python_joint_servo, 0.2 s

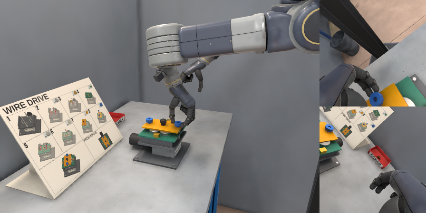R joints 79 92 -110 114 66 -36 27, 443 -271 193, 0 0 -100, 94 34 0, 70, tips 15 5 124, 24 89 125, 7 89 125, -10 40 66, -21 39 60. L joints 5 81 -101 69 107 -88 -118, 419 -2 139, 22 0 -98, 98 0 22, 23, tips 16 -27 124, 24 -66 125, 6 -65 125, -10 -43 56, -22 -42 51. Torso joints 680. Base. Camera 190 797 486, 34 -88 -33, -93 -35 0
right.servo_j([1.372, 1.603, -1.922, 1.992, 1.156, -0.630, 0.470])
right.gripper.move(0.070)
right.move_thumb(0.015, 0.005, 0.124)
right.move_index(0.024, 0.089, 0.125)
right.move_middle(0.007, 0.089, 0.125)
right.move_ring(-0.010, 0.040, 0.066)
right.move_little(-0.021, 0.039, 0.060)
left.servo_j([0.091, 1.406, -1.757, 1.196, 1.861, -1.528, -2.062])
left.gripper.move(0.023)
left.move_thumb(0.016, -0.027, 0.124)
left.move_index(0.024, -0.066, 0.125)
left.move_middle(0.006, -0.065, 0.125)
left.move_ring(-0.010, -0.043, 0.056)
left.move_little(-0.022, -0.042, 0.051)
torso.move(0.680)
base.move(0.000, 0.000, 0.000)

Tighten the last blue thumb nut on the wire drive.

right.servo_j([1.370, 1.602, -1.922, 1.993, 1.152, -0.632, 0.474])
left.servo_j([0.162, 1.390, -1.740, 1.249, 1.862, -1.425, -1.781])
left.gripper.move(0.027)
left.move_thumb(0.016, -0.026, 0.124)
left.move_index(0.024, -0.068, 0.125)
left.move_middle(0.007, -0.066, 0.125)
left.move_ring(-0.010, -0.042, 0.056)
